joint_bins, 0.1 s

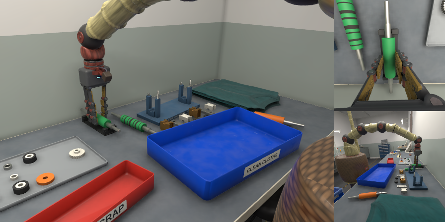R joints -9 66 14 39 0 61 2, 843 127 41, 0 0 -100, -12 99 0, 31. Torso joints 245. Base. Camera 28 470 434, 72 -58 -39, -62 -79 2

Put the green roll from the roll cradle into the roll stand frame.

128 118 130 135 128 130 128 40 128 128 128 128
